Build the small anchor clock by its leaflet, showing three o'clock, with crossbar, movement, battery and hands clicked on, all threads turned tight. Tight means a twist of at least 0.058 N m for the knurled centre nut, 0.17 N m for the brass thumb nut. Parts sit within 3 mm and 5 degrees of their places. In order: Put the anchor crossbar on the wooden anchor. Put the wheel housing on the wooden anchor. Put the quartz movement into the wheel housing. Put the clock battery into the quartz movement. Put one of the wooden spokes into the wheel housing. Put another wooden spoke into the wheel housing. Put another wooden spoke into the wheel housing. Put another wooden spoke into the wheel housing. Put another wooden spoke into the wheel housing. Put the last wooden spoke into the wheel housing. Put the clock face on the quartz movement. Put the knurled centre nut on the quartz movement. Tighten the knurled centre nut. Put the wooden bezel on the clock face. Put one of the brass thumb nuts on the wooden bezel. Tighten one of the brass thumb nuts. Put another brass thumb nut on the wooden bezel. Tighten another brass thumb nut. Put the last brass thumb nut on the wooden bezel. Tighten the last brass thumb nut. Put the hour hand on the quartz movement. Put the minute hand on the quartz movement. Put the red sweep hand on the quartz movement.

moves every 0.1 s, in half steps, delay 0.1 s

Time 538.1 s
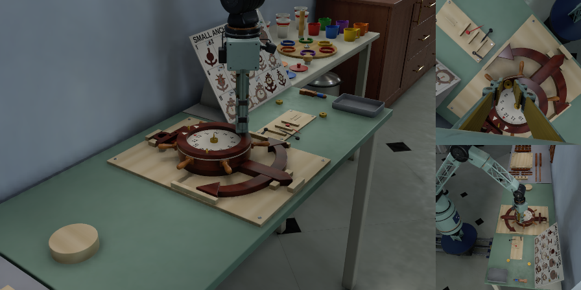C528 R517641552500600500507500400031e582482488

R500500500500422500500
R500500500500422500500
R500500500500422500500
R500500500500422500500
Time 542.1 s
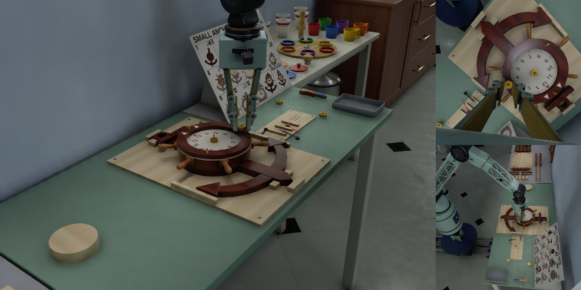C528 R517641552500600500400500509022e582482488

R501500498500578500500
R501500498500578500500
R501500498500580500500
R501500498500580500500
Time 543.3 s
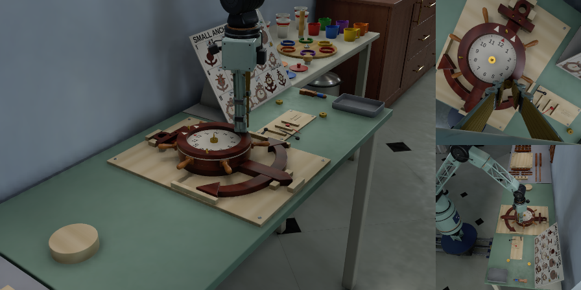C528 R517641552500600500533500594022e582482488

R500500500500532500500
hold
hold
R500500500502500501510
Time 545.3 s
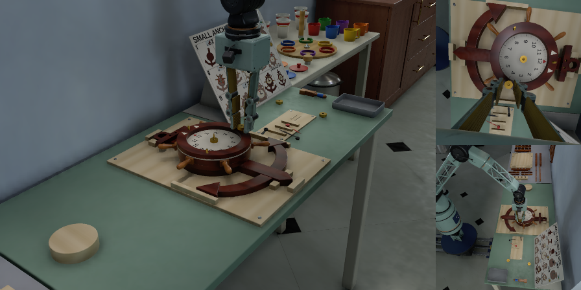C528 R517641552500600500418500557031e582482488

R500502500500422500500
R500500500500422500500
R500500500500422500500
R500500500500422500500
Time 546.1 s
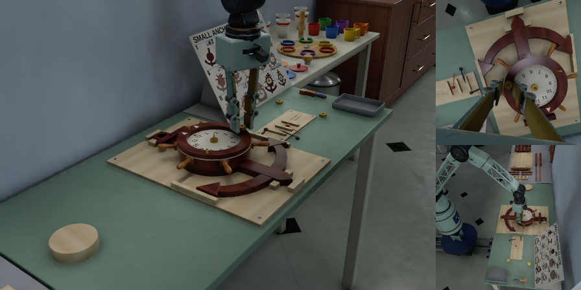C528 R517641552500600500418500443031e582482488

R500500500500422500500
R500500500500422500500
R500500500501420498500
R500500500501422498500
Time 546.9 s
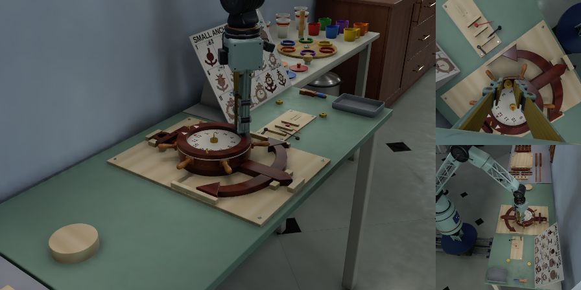C528 R517641552500600500524500403031e582482488

R500500500500422500500
R500500500500422500500
R500500500500420500500
R500500500500422500500
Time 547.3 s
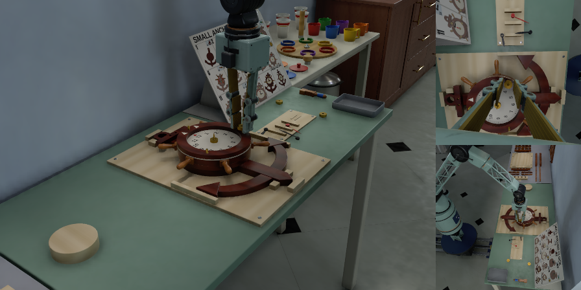C528 R517641552500600500575500434031e582482488

R500500500500422500500
R500500500500422500500
R500500500500422500500
R500500500500422500500
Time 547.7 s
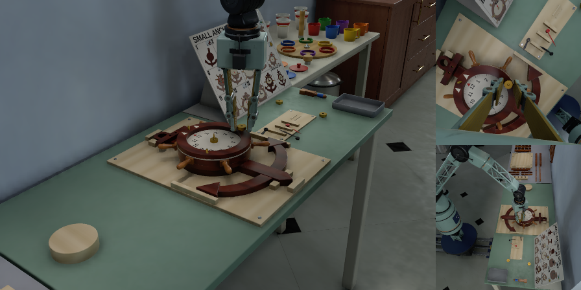C528 R517641552500600500599500488031e582482488

R500500500500440500484
R500500500500472500500
hold
hold
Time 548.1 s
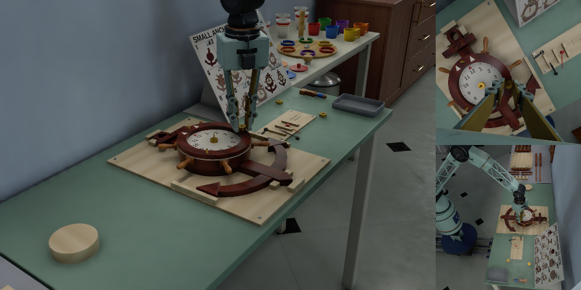C528 R517641552500600500597500524023e582482488

hold
hold
R500500500500518500490
R500500500500550500500
R500502500500572500500
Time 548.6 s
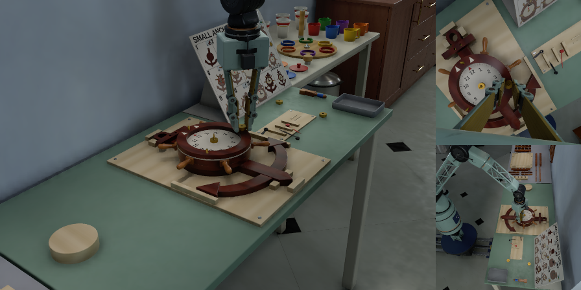C528 R517641552500600500598500518022e582482488

R500502500500578500500
R500502500500578500500
R500502500500578500500
R500502500500578500500
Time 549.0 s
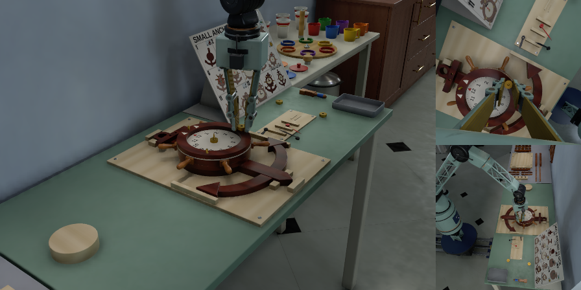C528 R517641552500600500592500462022e582482488

R500502500500578500500
R500502500500580500500
R500502500500580500500
R500502500500578500500
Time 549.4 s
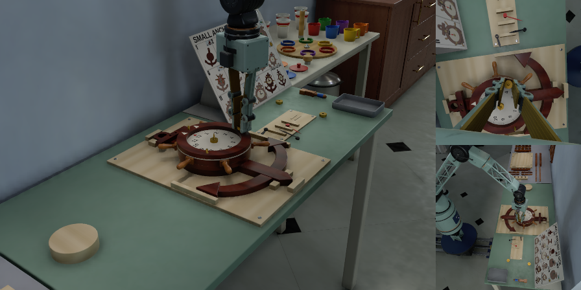C528 R517641552500600500554500416022e582482488

R500502500500578500500
R500500500500578500500
R501500498500578500500
R501500498500578500500
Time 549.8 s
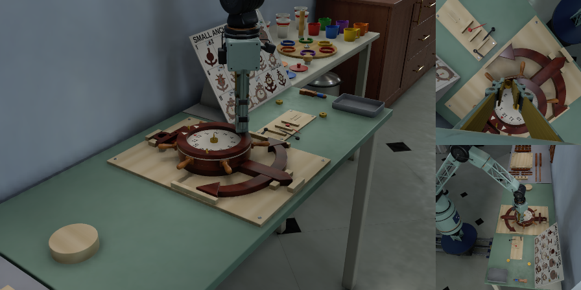C528 R517641552500600500497500400022e582482488

R501500498500578500500
R501500498500578500500
R501500498500578500500
R501500498500578500500
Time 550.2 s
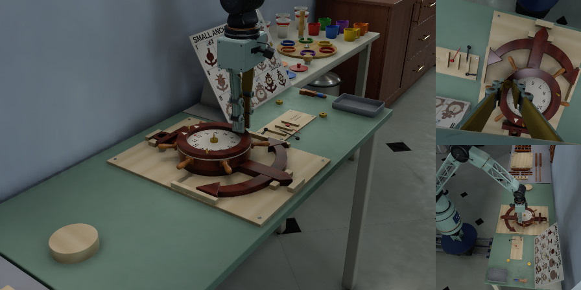C528 R517641552500600500441500420022e582482488

R501500498500580500500
R501500498500580500500
R501500498500578500500
R501500498500578500500
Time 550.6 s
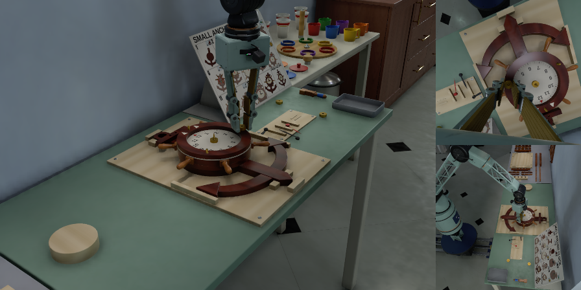C528 R517641552500600500405500468022e582482488

R501500498500578500500
R501500498500578500500
R501500498500578500500
R501500498500580500500
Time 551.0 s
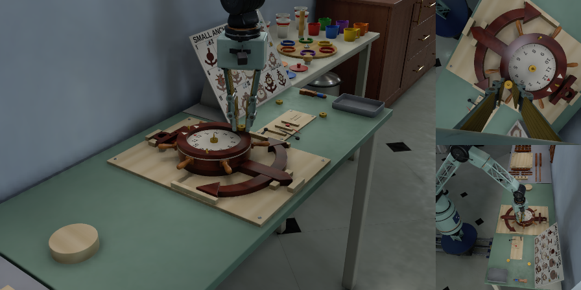C528 R517641552500600500404500527022e582482488

R501500498500580500500
R501500498500578500500
R501500498500578500500
R501500498500578500500
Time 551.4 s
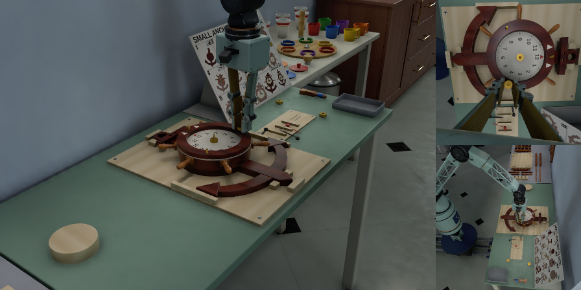C528 R517641552500600500436500577022e582482488

R498500499500578500500
R498500499500578500500
R500500500500578500500
R500500500500578500500
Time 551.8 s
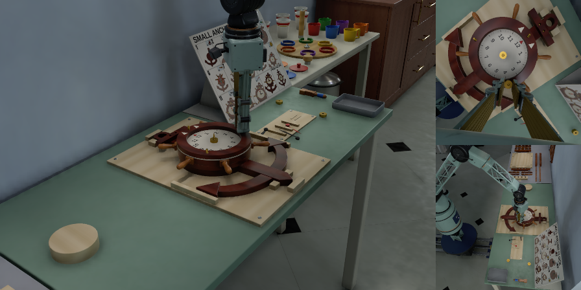C528 R517641552500600500491500600022e582482488

R500500500500580500500
R500500500500572500500
R500500500500542500500
hold
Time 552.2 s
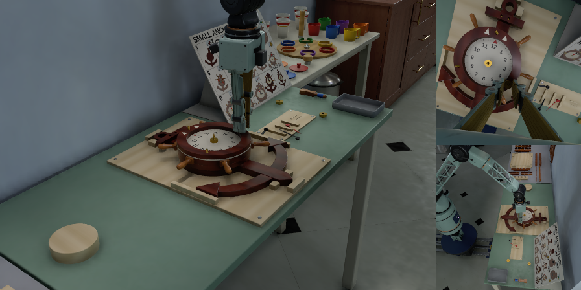C528 R517641552500600500548500588022e582482488

hold
R500500500500500500510
R500500500500500500509
hold
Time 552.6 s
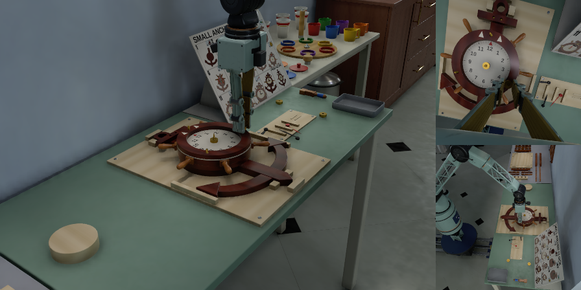C528 R517641552500600500553500585022e582482488

hold
hold
R500500500500478500500
R500500500500446500500
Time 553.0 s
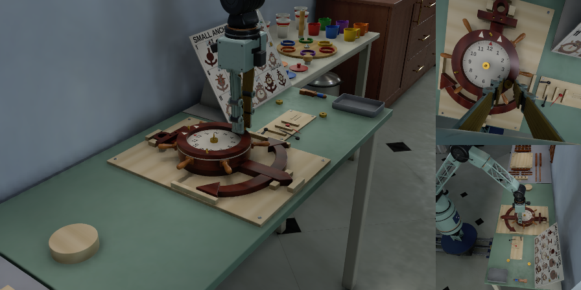C528 R517641552500600500553500585031e582482488

R500500500500426500500
R500500500500422500500
R500500500500422500500
R500500500500422500500
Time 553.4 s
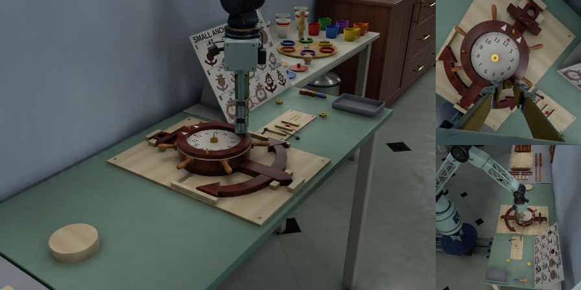C528 R517641552500600500506500600031e582482488

R500500500500422500500
R500500500500420500500
R500500500500422500500
R500500500500422500500
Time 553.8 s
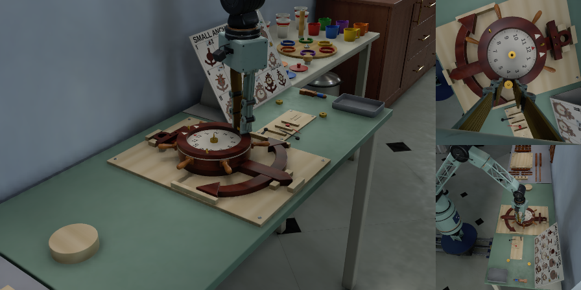C528 R517641552500600500448500585031e582482488

R500500500500422500500
R500500500500422500500
R500500500500420500500
R500500500500420500500
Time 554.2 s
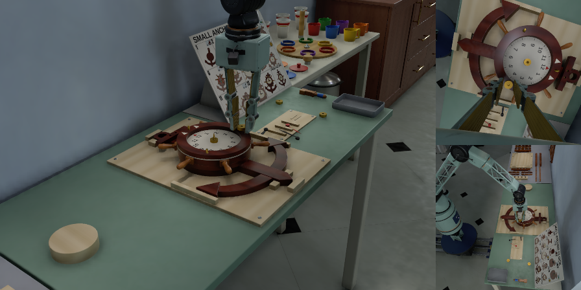C528 R517641552500600500409500541031e582482488

R500500500500422500500
R500500500500422500500
R500500500500422500500
R500500500500422500500
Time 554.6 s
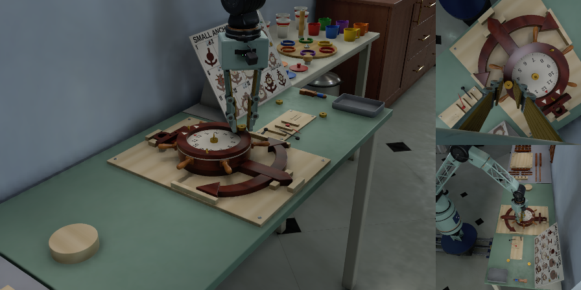C528 R517641552500600500402500481031e582482488

R500500500501422498500
R500500500501422498500
R498500499500422500500
R500500500500422500500
